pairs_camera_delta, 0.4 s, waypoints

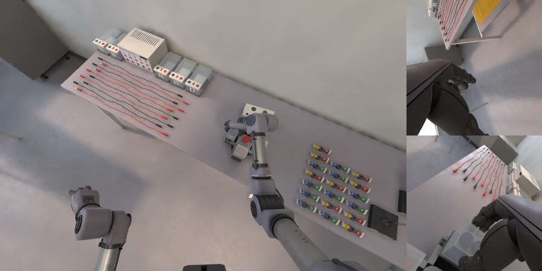R 159 -18 836, 0 35 94, -88 -45 17, 41, tips 16 18 124, 23 75 125, 5 74 125, -12 43 56, -28 40 51. L -449 276 596, -68 57 46, 24 77 -59, 96, tips 15 12 123, 26 -105 124, 5 -106 125, -16 -106 122, -40 -102 103. Base. Camera 917, 0 -36 -93

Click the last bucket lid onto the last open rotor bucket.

R: position x=+0 y=+5 z=+3 rotation rx=-0.4 ry=+0.1 rz=+0.2 grip=-15 thumb thumb_x=+3 thumb_y=+40 thumb_z=-14 index index_x=-2 index_y=-21 index_z=-6 middle middle_x=+0 middle_y=-20 middle_z=-7 ring ring_x=+0 ring_y=+0 ring_z=+0 little little_x=+0 little_y=+0 little_z=+0 | L: position x=+0 y=+1 z=-1 | base forward=+0 left=+0 turn_left=+0.0
